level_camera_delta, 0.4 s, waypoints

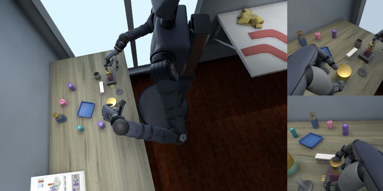R -252 980 668, 4 72 -69, -99 -5 -12, 29, tips 15 16 124, 17 77 126, 6 44 74, -10 41 66, -22 39 59. L -190 872 351, 16 78 61, 97 0 -26, 15, tips 15 -26 124, 15 -68 126, 6 -44 74, -10 -40 66, -21 -39 59. Base. Camera 1107, -3 90 43, 100 3 0

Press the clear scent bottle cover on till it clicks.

R500476498503499494502t500500500i493504500m500500499l500500500 L497501499500500500501t500500500i500500500m500500500l500500500 B500500500
